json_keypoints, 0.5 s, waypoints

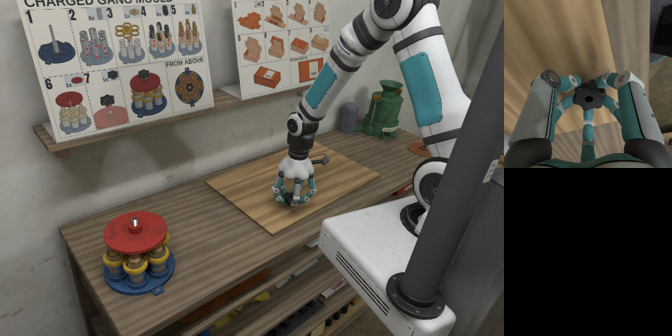R 485 70 51, 0 0 -100, -52 85 0, 46, tips 0 -31 146, 29 -9 145, 18 23 146, -19 27 146, -30 -10 146. Base. Camera -305 629 723, 76 -40 -52, -42 -90 7
{"arm": {"points": [484.1, 70.3, 170.7, 501.7, 41.9, 50.8, 467.3, 98.1, 50.6], "thumb": [0.0, -31.1, 146.4], "index": [29.4, -9.1, 145.4], "middle": [17.8, 23.0, 145.7], "ring": [-18.8, 26.7, 146.4], "little": [-30.1, -9.8, 146.3]}, "base": [0.0, 0.0, 0.000]}

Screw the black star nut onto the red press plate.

{"arm": {"points": [456.0, 248.1, 252.9, 479.0, 236.3, 132.8, 432.3, 259.5, 132.9], "thumb": [0.0, -20.5, 142.4], "index": [17.1, -6.2, 140.6], "middle": [9.6, 14.7, 140.9], "ring": [-10.0, 12.8, 139.7], "little": [-16.8, -5.4, 140.2]}, "base": [-0.1, -0.1, 0.000]}
